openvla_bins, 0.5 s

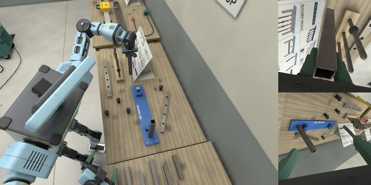R -147 298 655, 12 -25 96, -77 -64 -7, 110. L -75 -285 1182, -8 27 96, -97 18 -13, 30. Base. Camera 1088, 0 -57 -82

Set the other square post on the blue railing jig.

128 128 128 128 128 128 255 165 194 84 129 126 127 0 128 128 128
